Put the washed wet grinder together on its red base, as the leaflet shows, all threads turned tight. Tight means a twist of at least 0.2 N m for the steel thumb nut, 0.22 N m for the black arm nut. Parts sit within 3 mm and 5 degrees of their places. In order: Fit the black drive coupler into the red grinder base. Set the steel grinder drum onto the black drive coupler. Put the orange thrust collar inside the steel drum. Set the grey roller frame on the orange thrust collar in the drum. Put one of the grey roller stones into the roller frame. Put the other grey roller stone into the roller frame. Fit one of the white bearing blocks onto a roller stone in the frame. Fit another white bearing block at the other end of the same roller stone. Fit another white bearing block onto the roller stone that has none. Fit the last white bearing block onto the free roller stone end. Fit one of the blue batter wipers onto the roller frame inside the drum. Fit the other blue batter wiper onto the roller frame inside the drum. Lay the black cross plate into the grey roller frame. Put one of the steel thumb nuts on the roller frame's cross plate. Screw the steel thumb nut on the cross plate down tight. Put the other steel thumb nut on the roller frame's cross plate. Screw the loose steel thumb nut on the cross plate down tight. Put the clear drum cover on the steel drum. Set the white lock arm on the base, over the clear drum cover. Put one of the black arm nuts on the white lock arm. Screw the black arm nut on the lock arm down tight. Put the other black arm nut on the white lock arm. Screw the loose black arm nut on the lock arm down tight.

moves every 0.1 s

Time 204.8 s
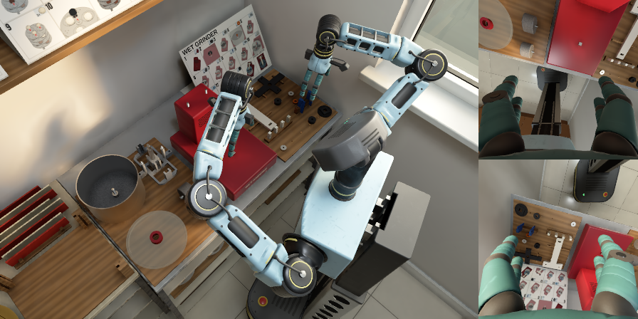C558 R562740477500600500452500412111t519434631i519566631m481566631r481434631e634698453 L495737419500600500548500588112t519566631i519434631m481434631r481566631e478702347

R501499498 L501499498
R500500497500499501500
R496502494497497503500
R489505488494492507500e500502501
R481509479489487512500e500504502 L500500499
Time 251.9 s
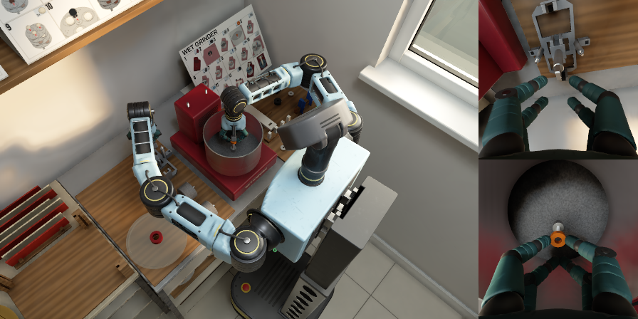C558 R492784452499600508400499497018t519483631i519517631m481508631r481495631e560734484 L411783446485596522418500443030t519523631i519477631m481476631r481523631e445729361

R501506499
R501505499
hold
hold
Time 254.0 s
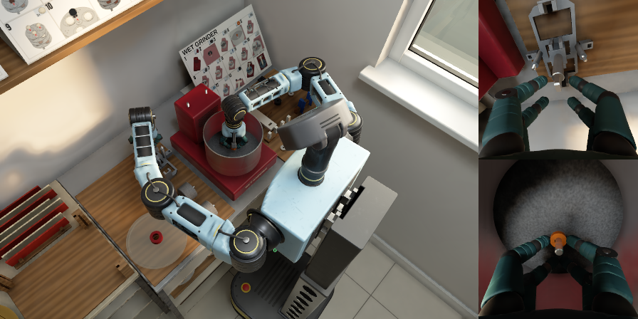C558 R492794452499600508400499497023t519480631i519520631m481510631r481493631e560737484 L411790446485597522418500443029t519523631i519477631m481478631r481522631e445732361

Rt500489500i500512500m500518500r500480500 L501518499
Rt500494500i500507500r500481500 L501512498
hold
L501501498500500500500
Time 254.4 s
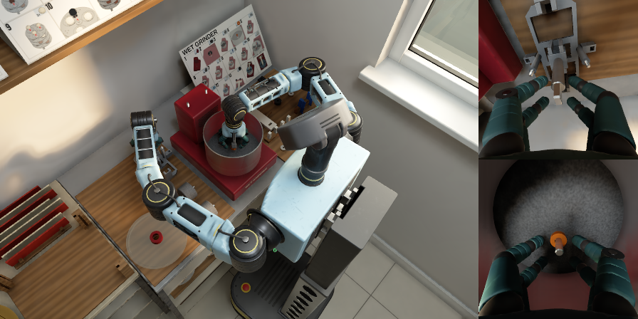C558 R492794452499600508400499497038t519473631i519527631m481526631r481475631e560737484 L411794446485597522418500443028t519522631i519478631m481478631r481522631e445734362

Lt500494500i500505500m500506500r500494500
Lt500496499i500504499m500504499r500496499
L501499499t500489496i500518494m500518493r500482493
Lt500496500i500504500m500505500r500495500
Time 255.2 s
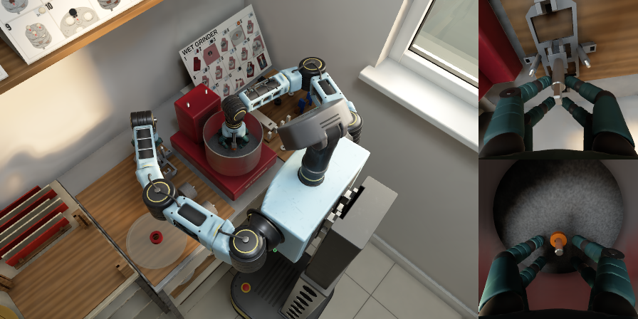C558 R492794452499600508400499497038t519473631i519527631m481527631r481473631e560737484 L411794446485597521418500443018t519517630i519483630m481489630r481511630e446734362

Lt500474487i500538477m500534476r500466476
Lt500474486i500538475m500530477r500470477
Lt500474486r500471478
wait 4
L502498498
hold
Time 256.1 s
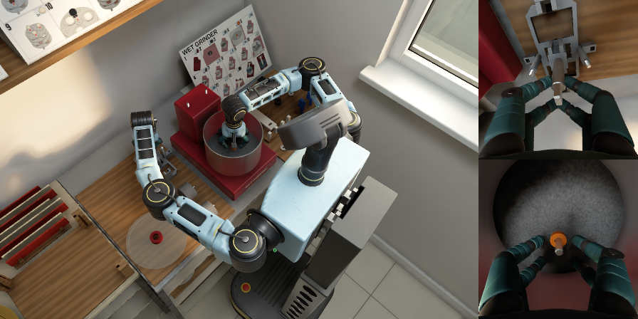C558 R492794452499600508400499497038t519473631i519527631m481527631r481473631e560737484 L412794446485597522418500443012t519514629i519486630m481495627r481505627e446734362

hold
hold
R500486499 L501485498
R500473499 L501471498
R501460499 L502456498500501500500
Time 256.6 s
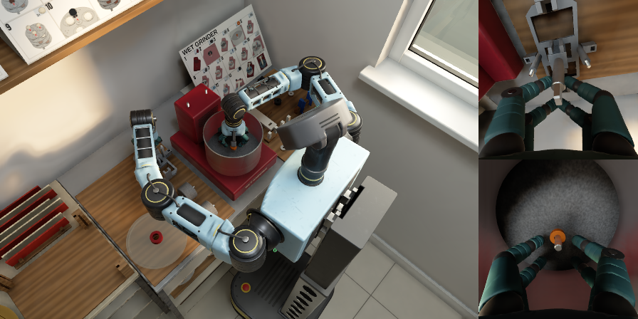C558 R492790452499600508400499497038t519473631i519527631m481527631r481473631e560736484 L411791446485597522418500443012t519514629i519486630m481495627r481505627e445733361

R502454500i500498500m500499500r500501500 L505448498499502500500
R508448503500498500500i500499500 L509441499499504500500
R515446509500495499500 L515436499499507500500
R530452519499490499500t500504500i500494499m500493499r500507499e529480507 L522433500498511500500
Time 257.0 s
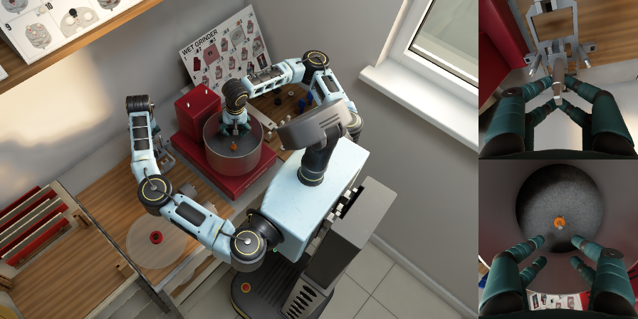C558 R493776452498600508400499496037t519473631i519526631m481527631r481474631e561730485 L413775446486597522416500446012t519514629i519486630m481495627r481505627e444724361

R544463529499485498500i500497500m500497500r500503500 L528430500497514499500
R556477537498480498500t500506499i500489497m500490497r500510497 L532428500497516499500
R562489542498478497500t500503500i500498500m500498500r500501500 L535427500497518499500
R564497543498477497500t500504499i500494498m500493498r500507498 L539430500497520499500
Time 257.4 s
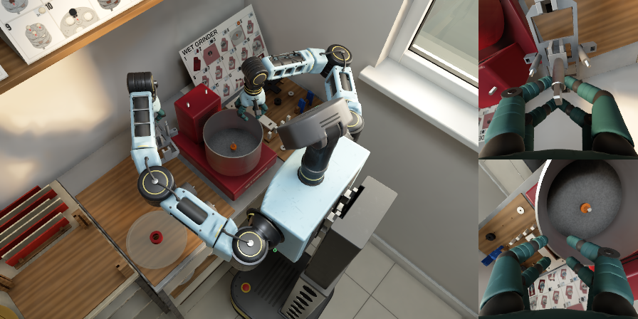C558 R507764462498600506402499478025t519478630i519520630m481520630r481480630e581726486 L422752446490597521408499460012t519514629i519486630m481495627r481505627e447713362

R564500543498477497500t500501501i500501501m500501501r500499501 L543435500497523499500
R563504543498477497500t500503499i500495499m500495499r500505499 L554450500497529499500
R562510542498478498500t500500501i500501501m500502501r500498501 L564466501497534499500
R558524538499479498500t500502500i500497500m500496500r500504500 L572482501498539498500
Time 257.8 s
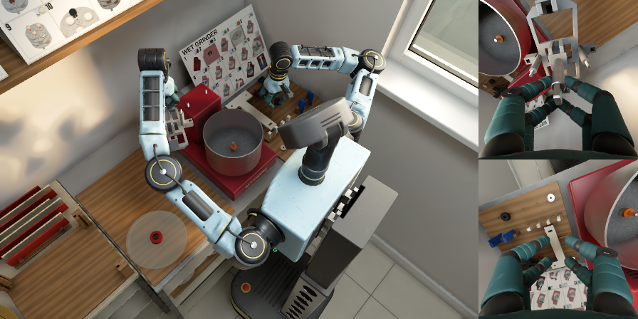C558 R531765479499600502414500450020t519481630i519517630m481517630r481483630e607726480 L440730447497598520400498493012t519514629i519486630m481495627r481505627e452705365

R553537535499481498500t500498501i500502501m500502501r500498501e549499471 L575492502498541498500
R546548530499483498500t500500501i500502501m500502501r500498501e537500475 L576497501499542497500
R539553525499486499500e527501479 L576499502501542497500
R530554519500490499500 L576500501502542497500
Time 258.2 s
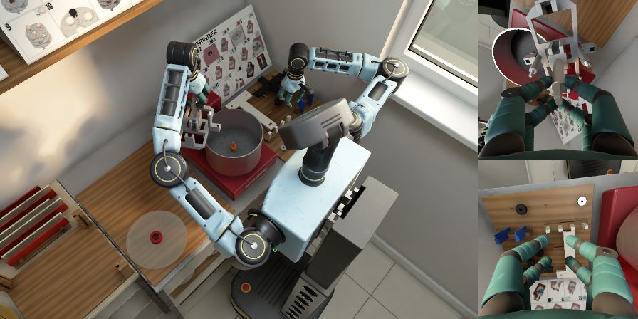C558 R547779491500600500426499433022t519480631i519519631m481519631r481482631e621725470 L466728448508598518408500540012t519514629i519486630m481495627r481505627e455705369

R522552513501493499500 L576501501503541496500
R513547507501495499500 L571504500504538496500
R507543503 L561508500504533496500
R503537500 L541516500503522497500
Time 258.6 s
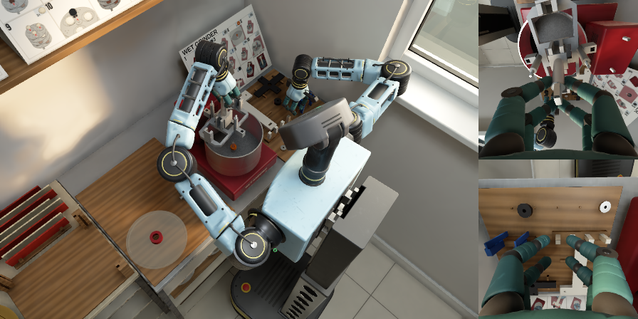C558 R553796494500600499431500428022t519481632i519519631m481519631r481481631e623725469 L490730449519597516435500576012t519514629i519486630m481495627r481505627e458707374

R502532499 L522522499502512498500
R501520498 L508519498501505499500
hold
R500502498
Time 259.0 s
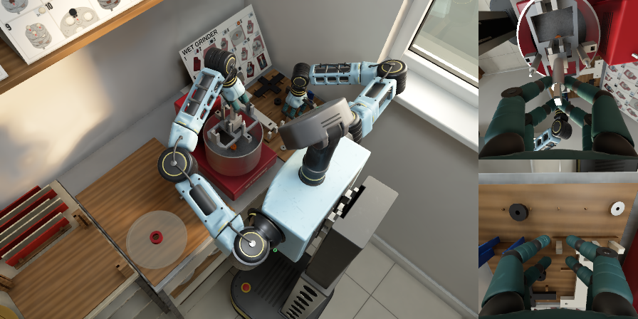C558 R553805495501600500431500428022t519481632i519519631m481519631r481481631e622726470 L496736450522596515443500582012t519514629i519486630m481495627r481505627e458711374

R501500498 L501499498
hold
hold
Lt500475487i500538474
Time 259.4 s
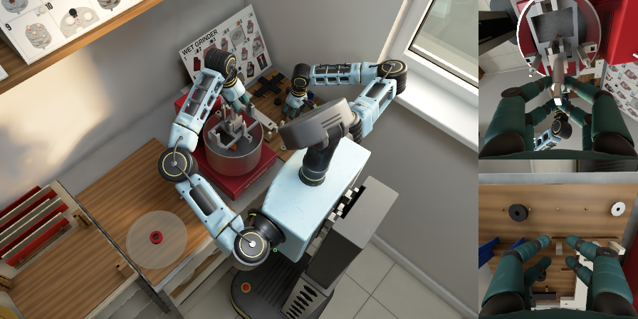C558 R553805495500600500431500428022t519481632i519519631m481519631r481481631e622726470 L496736450522596515443500582012t519514629i519486630m481495627r481505627e458711375

hold
R499498498 L499499497
hold
L499499498
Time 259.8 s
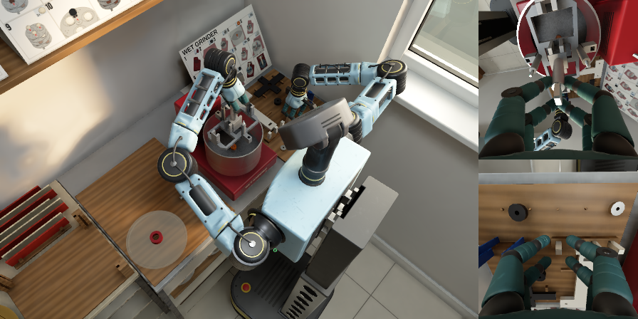C558 R553805494500600500431500428022t519481632i519519631m481519631r481481631e622726470 L496736449522596515443500582012t519514629i519486630m481495627r481505627e458711374

hold
hold
hold
L501507498
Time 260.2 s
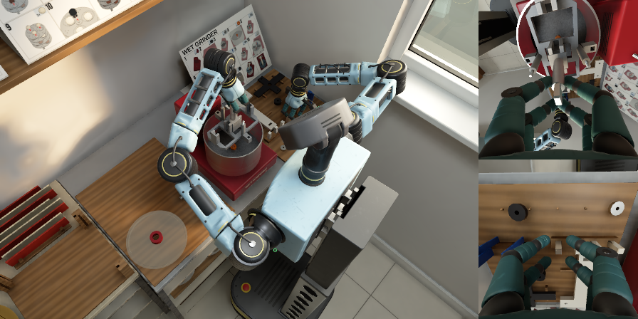C558 R553805494500600500431500428022t519481632i519519631m481519631r481481631e622726470 L495736450522596515443500582012t519514629i519486630m481495627r481505627e458711374

L501516498
L501525498499499500500
L500529498
L500530498
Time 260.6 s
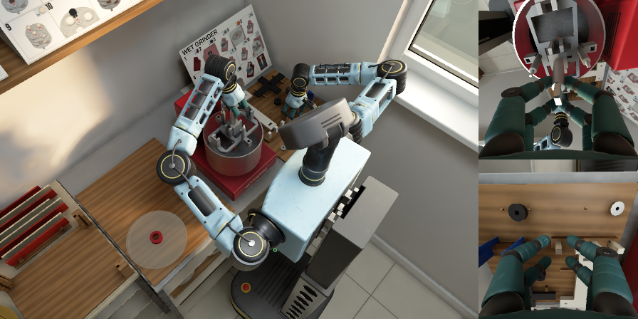C558 R553805494500600500431500428022t519481632i519519631m481519631r481481631e622726470 L496744450522596515443501582012t519514629i519486630m481495627r481505627e456715374

L500530497
L500528497
L500524498
L500515498
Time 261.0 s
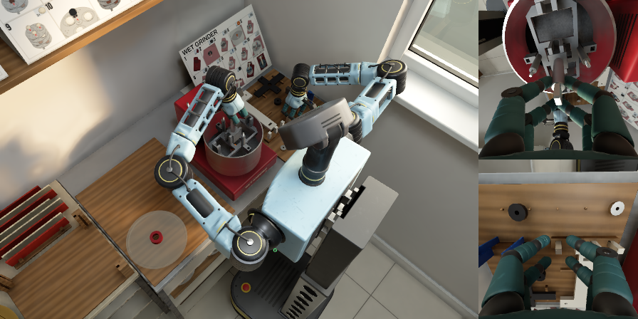C558 R553805494500600500431500428022t519481632i519519631m481519631r481481631e622726470 L495754450522596514443501582012t519514629i519486630m481495627r481505627e454720373

hold
hold
hold
hold
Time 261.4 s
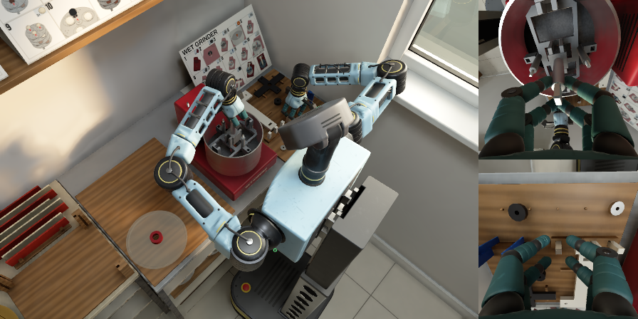C558 R553805494500600500431500428022t519481632i519519631m481519631r481481631e622726470 L495756450522596514443501582012t519514629i519486630m481495627r481505627e454721373

L501504498500501501500
L501509499
L501512499
L500510499
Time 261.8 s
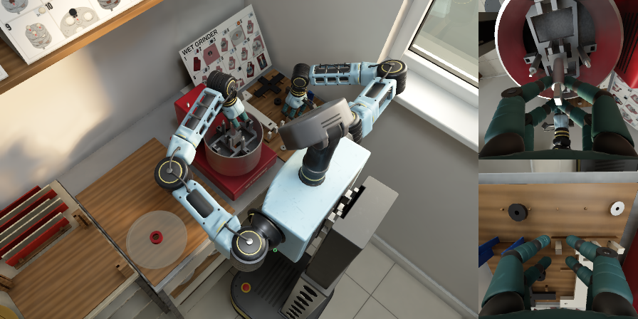C558 R553805494500600500431500428022t519481632i519519631m481519631r481481631e622726470 L496759450521597514443501582012t519514629i519486630m481495627r481505627e454722373

L500508498
L500507498
hold
hold
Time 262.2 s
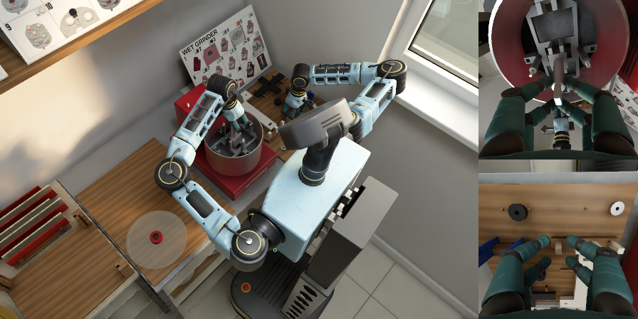C558 R553805494500600500431500428022t519481632i519519631m481519631r481481631e622726470 L496762450522597514443501582012t519514629i519486630m481495627r481505627e454724373

hold
hold
L500504498
L500510498
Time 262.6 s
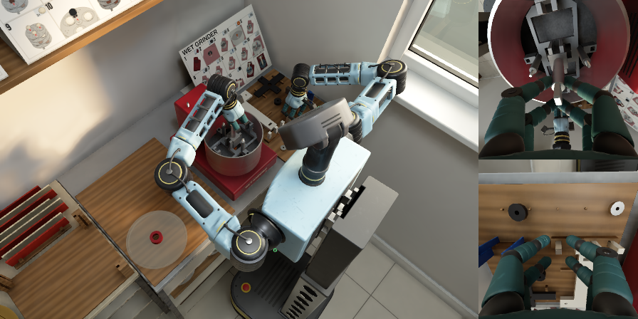C558 R553805494500600500431500428022t519481632i519519631m481519631r481481631e622726470 L496762450521597514443501582012t519514629i519486630m481495627r481505627e454724373

L500514498
L500514498
L500510498
hold
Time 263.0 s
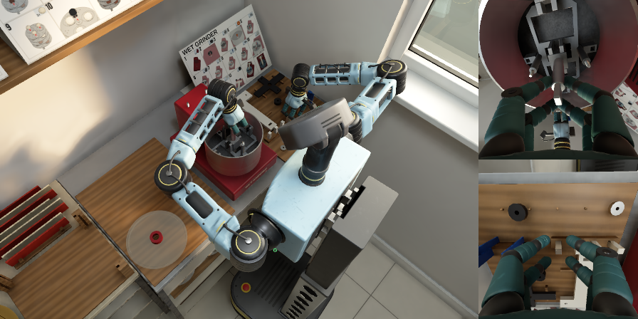C558 R553805494500600500431500428022t519481632i519519631m481519631r481481631e622726470 L496767450522597514443501582012t519514629i519486630m481495627r481505627e453726373

hold
hold
L500500498t500487495i501522490m500516491r500484491
Lt500499500i500499500m500501500r500501500
Lt500502500i500498500m500498500r500502500
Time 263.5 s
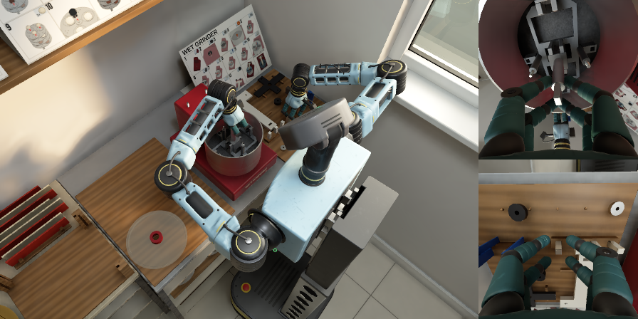C558 R553805494500600500431500428022t519481632i519519631m481519631r481481631e622726470 L496768450521597514443501582015t519515630i519484630m481494628r481507628e453727373

Lt500504500i500496500m500496500r500504500
Lt500508500i500493500m500488501r500511501
Lt500510500i500492500m500487502r500513502
Lt500505501i500495501m500488503r500512503
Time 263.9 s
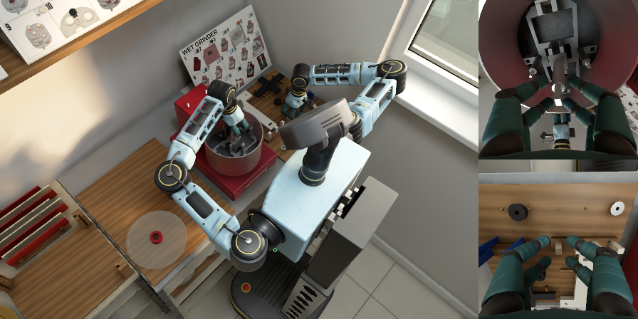C558 R553805494500600500431500428022t519481632i519519631m481519631r481481631e622726470 L496768450521597514443501582031t519524630i519477630m481483629r481517629e453727372

Lm500492502r500508502
Lm500495501
hold
Lm500498500r500502500
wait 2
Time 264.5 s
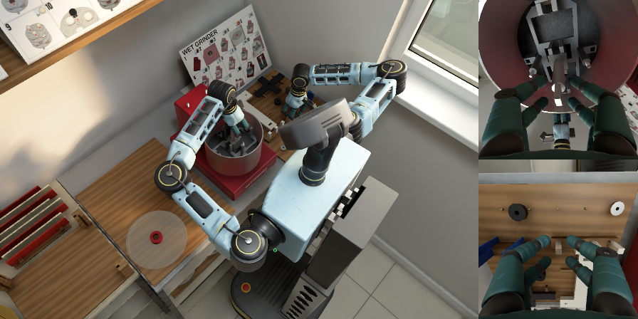C558 R553805494500600500431500428022t519481632i519519631m481519631r481481631e622726470 L496768450521597514443501582032t519524631i519476631m481476631r481523631e453727372

L501485498
L500471498t500501500i500499500m500498500r500502500
L499457494
L496454488499499501500t500504500i500496500m500496500r500504500
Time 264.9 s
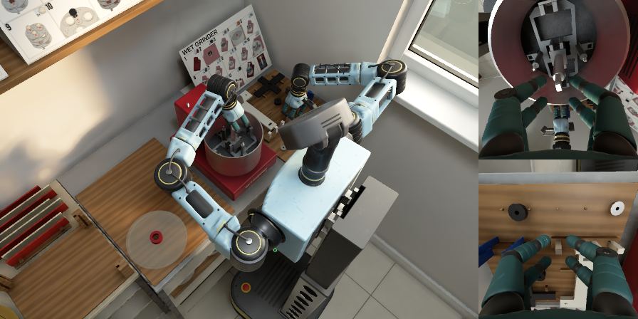C558 R553805494500600500431500428022t519481632i519519631m481519631r481481631e622726470 L495762450521597514443500582033t519524631i519476631m481475631r481525631e454723373

L493461480499498502500
L489472473498498503500t500506500i500494500m500495500r500505500
L487485468497497503500
L486493466496497503500t500505500i500494500m500494500r500506500
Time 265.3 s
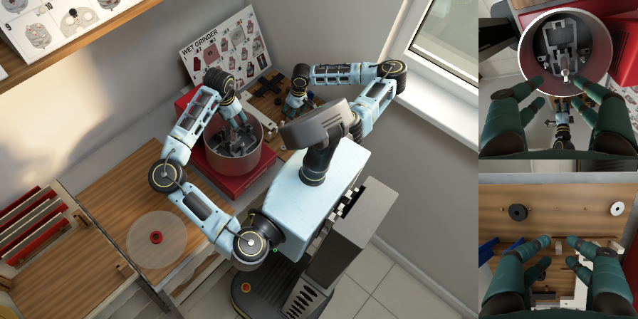C558 R553805494500600500431500428022t519481632i519519631m481519631r481481631e622726470 L492749442518597513441500581044t519530631i519470631m481471631r481529631e450717368

L486498466496497503500t500504500
L486500466496497503500t500505500i500494500m500494500r500506500
L486502465497497503500
L485504464497497503500t500505500i500494500m500494500r500506500
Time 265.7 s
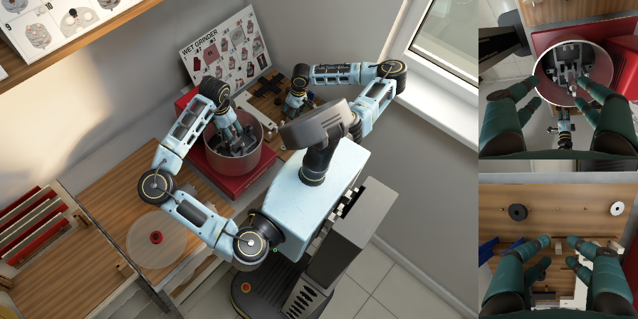C558 R553805494500600500431500428022t519481632i519519631m481519631r481481631e622726470 L487749431514598510438501578055t519536631i519465631m481465631r481535631e445717360

L484509462496497503500t500504500
L483515460496496503500t500505500i500495500m500494500r500506500
L482529456495496504500i500496500m500496500
L481541453495496504500t500504500i500495500m500495500r500505500
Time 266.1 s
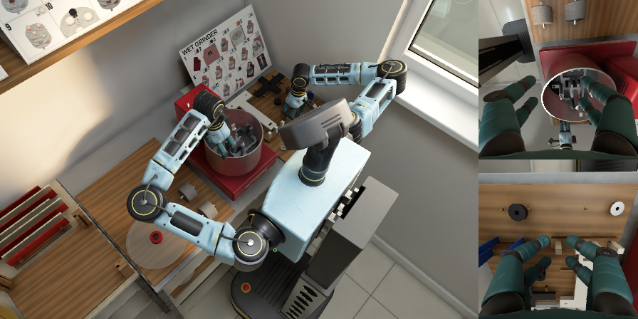C558 R553805494500600500431500428022t519481632i519519631m481519631r481481631e622726470 L481754418510599508435501576065t519541631i519459631m481459631r481541631e439720350

L480552451495496505500m500497500
L479558450496495504500t500504500i500496500m500496500r500504500
L480560451496495505500
L481559453496495504500t500503500i500497500m500497500
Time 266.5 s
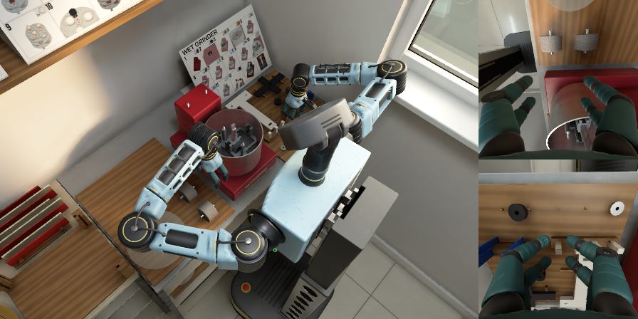C558 R553805494500600500431500428022t519481632i519519631m481519631r481481631e622726470 L474772402504600504430500572074t519545631i519455631m481455631r481545631e435728333

L485557462496497504500
L489554471497498503500i500499500r500501500
L494549482
L497544490499499501500
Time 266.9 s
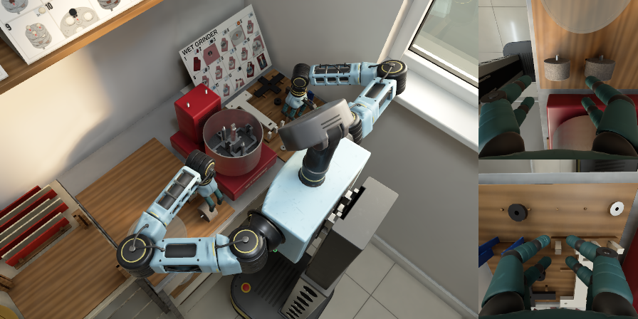C558 R553805494500600500431500428022t519481632i519519631m481519631r481481631e622726470 L469791391501600500428500569077t519547631i519454631m481454631r481546631e435735322

L499539495
L500533497
L501522498
hold
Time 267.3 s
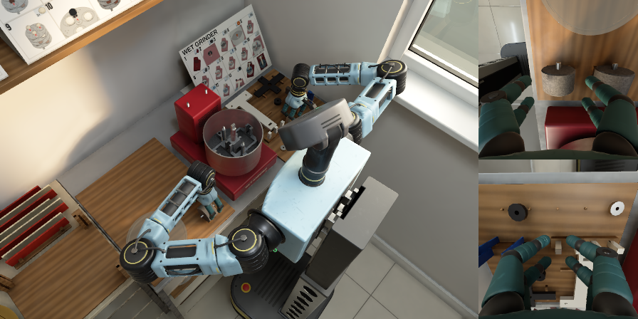C558 R553805494500600500431500428022t519481632i519519631m481519631r481481631e622726470 L469803390500600500428501569077t519547631i519454631m481454631r481546631e436741321

hold
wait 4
L500499500
hold
hold
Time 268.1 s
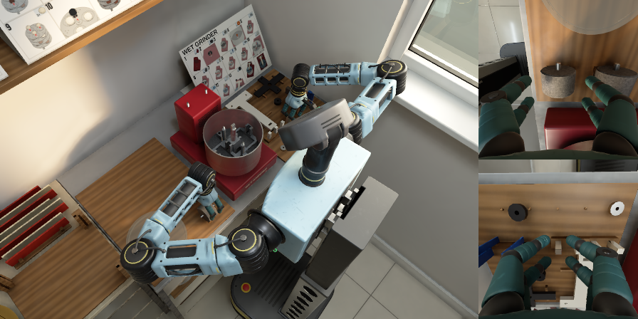C558 R553805494500600500431500428022t519481632i519519631m481519631r481481631e622726470 L469804390500600500428500569077t519547631i519454631m481454631r481546631e436741322

hold
L500507499
L500514499t500499500i500501500m500502500r500498500
L500520498m500501500r500499500
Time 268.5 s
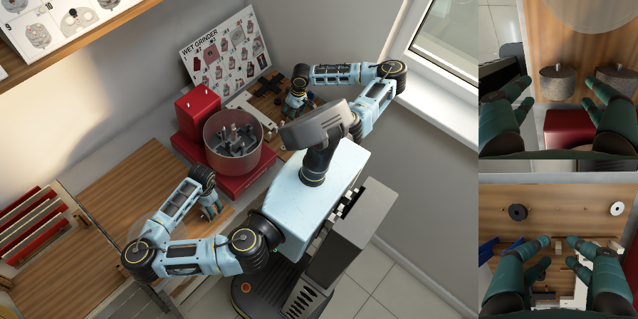C558 R553805494500600500431500428022t519481632i519519631m481519631r481481631e622726470 L469806390500600500428500569077t519547631i519454631m481454631r481546631e436742322

L500520498m500501500r500498500e501505501
L500519498r500500501
L501516498
L501511498
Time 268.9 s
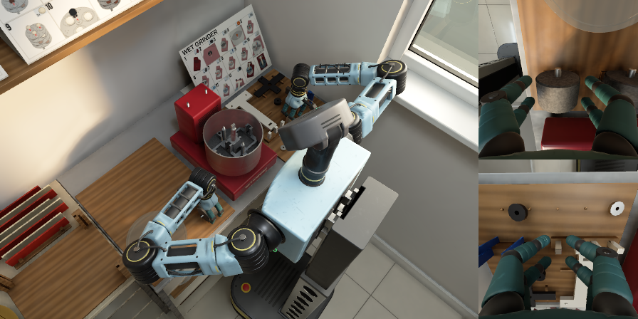C558 R553805494500600500431500428022t519481632i519519631m481519631r481481631e622726470 L469813390500600500428500569075t519546631i519454631m481454631r481545631e437744322

hold
hold
L500500499t500495500i500504500m500505500r500497499
hold
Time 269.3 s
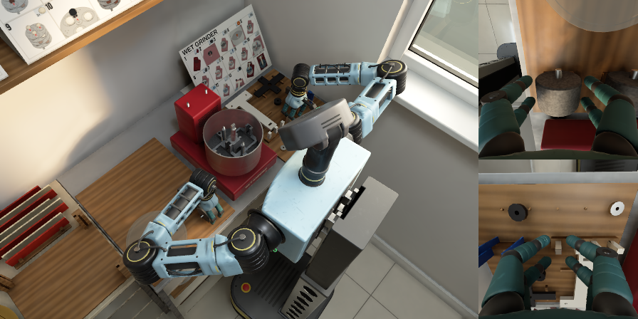C558 R553805494500600500431500428022t519481632i519519631m481519631r481481631e622726470 L469814390500600500428500569071t519543631i519456631m481456631r481544631e437744322

Lt500495500i500505500m500505500r500496500
Lt500495500i500505500m500505500r500495500
Li500505500r500495500
Lt500496500i500506500m500507500r500494500
Lt500487499i500519498m500520498r500481498
Lt500479496i500532493m500532493r500469493
Lt500478496i500533492m500533492r500468493
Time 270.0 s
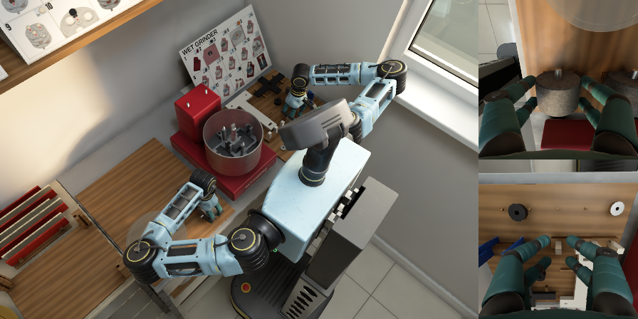C558 R553805494500600500431500428022t519481632i519519631m481519631r481481631e622726470 L469814390500600500428500569062t519539631i519461631m481461631r481539631e437744322

Lt500481497i500529494m500530494r500472494
Lt500485498i500525495m500525495r500476496
Lt500487499i500521497m500522497r500480497
Lt500488499i500519497m500520497r500482498
Lt500489499i500518498m500518498r500483498
Li500517498r500484498
L500493499
L500481499
L500467500
L501456500
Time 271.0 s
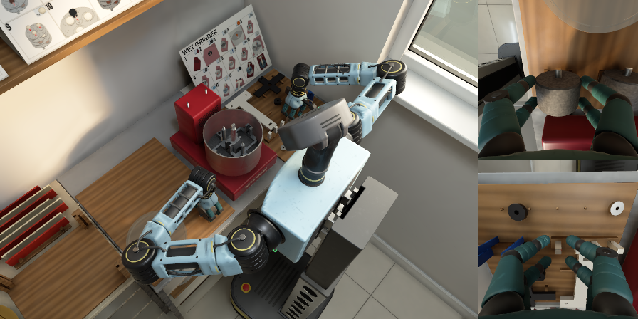C558 R553805494501600500431500428022t519481632i519519631m481519631r481481631e622726470 L469809390500600500428500569062t519539631i519461631m481461631r481539631e436743322

L502447503
L503441508
L505437515
L507435522e497472528
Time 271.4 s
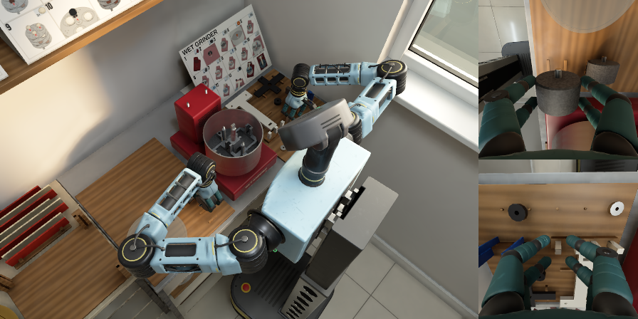C558 R553805494501600500431500428022t519481632i519519631m481519631r481481631e622726470 L470791393500600500428500569062t519539631i519461631m481461631r481539631e435736324

L509434528
L510432531
L511432533
L512432533e510459539
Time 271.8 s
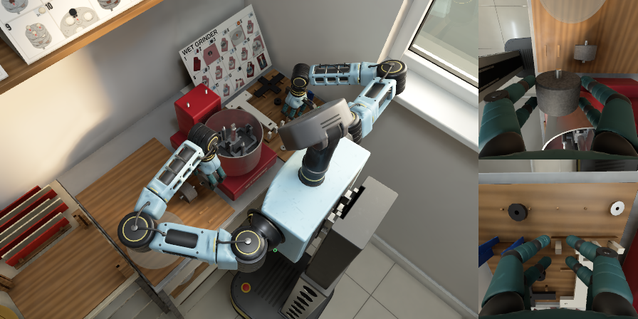C558 R553805494501600500431500428022t519481632i519519631m481519631r481481631e622726470 L473768403500600500428500569062t519539631i519461631m481461631r481539631e436726337

L513441538e515458541
L515457548e521465548
L517481556
L518505560
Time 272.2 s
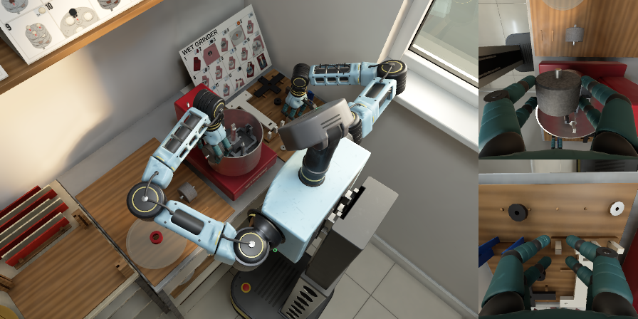C558 R553805494501600500431500428022t519481632i519519631m481519631r481481631e622726470 L477753419500600499428501569062t519539631i519461631m481461631r481539631e442714353

L517525555
L514537544
L509541529
L505541515
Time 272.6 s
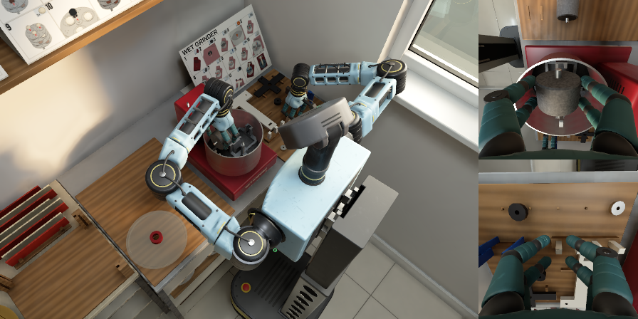C558 R553805495501600500431500428022t519481632i519519631m481519631r481481631e622726470 L482761435500600498428502569062t519539631i519461631m481461631r481539631e450717367

L502538505
L501534501
L500526499
hold
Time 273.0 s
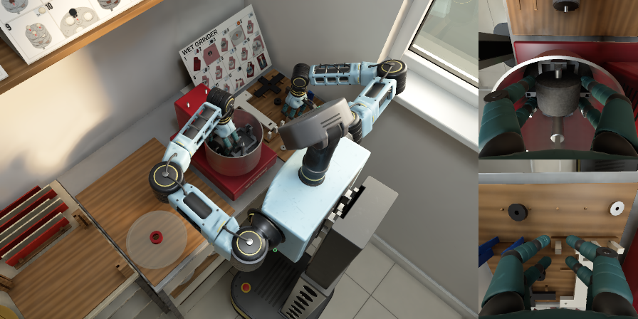C558 R553805494501600500431500428022t519481632i519519631m481519631r481481631e622726470 L483775438500600499428501569062t519539631i519461631m481461631r481539631e450723369

hold
hold
hold
hold
L500502498500501500500
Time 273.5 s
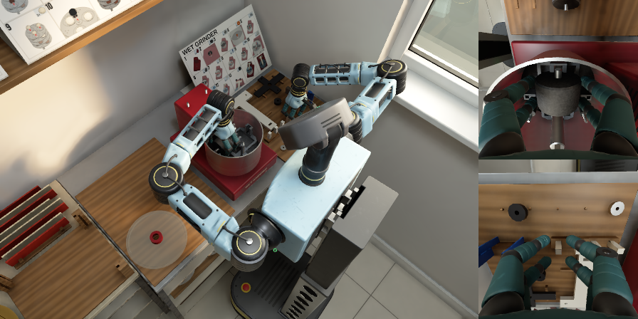C558 R553805494500600500431500428022t519481632i519519631m481519631r481481631e622726470 L483777438500600500428500569062t519539631i519461631m481461631r481539631e450723368

L500506498
L500508498
L501508498
L501507498
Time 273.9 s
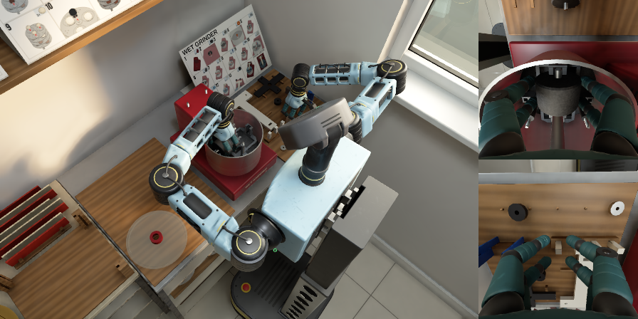C558 R553805494500600500431500428022t519481632i519519631m481519631r481481631e622726470 L483780438500600500428500570062t519539631i519461631m481461631r481539631e450725368

L501506498
L500505498
L500504498501500500500
L500502498
